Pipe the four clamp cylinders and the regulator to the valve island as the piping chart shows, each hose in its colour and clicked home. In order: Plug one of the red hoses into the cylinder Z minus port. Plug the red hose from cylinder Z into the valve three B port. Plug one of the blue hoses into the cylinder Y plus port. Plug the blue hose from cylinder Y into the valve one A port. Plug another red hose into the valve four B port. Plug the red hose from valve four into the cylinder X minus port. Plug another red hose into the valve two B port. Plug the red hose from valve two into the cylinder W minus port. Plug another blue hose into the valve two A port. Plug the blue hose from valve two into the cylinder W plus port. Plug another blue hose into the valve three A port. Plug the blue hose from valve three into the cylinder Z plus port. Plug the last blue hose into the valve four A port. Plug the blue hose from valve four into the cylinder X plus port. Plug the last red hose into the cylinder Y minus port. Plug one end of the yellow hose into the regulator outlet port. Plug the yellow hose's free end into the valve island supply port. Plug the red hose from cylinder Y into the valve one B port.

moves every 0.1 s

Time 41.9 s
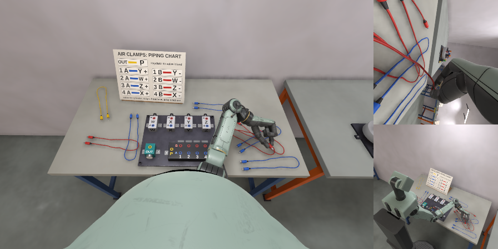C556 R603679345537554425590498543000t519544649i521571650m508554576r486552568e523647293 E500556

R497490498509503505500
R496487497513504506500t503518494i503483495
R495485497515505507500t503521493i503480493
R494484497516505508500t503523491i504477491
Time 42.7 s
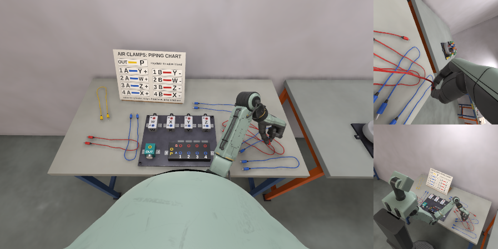C556 R597667343514589457596499529000t515547648i524571651m508554576r486552568e525650287 E500556

R493485496518505506500t508529488
R489486495517505506500t511529488
R485488494518506506500
R482490494518506505500
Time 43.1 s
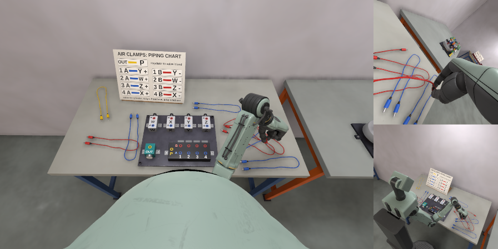C556 R592662342504598480598500522000t515547648i521571651m508554576r486552568e525653281 E500556

R478492493518505504500
R474494493518505504500
R471495493519505504500t512530487
R470495493519505504500
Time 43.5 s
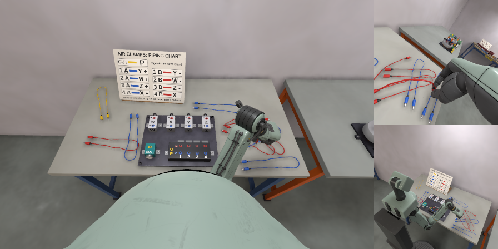C556 R581659341498600510599500515000t515547648i521571651m508554576r486552568e519658270 E500556

R470496493518505504500
R470498493517505503500
R469499493516505502500
R467500494514505502500
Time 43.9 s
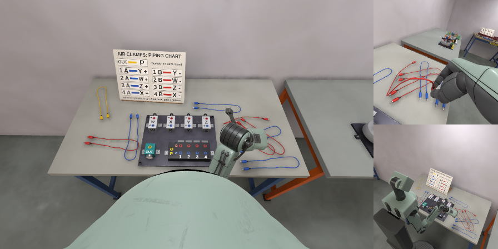C556 R565657338496592539600501506000t518546648i521571651m508554576r486552568e509662255 E500556

R466501494512505502500
R466502495510505502500
R465503496509504501500
R465504496508504501500
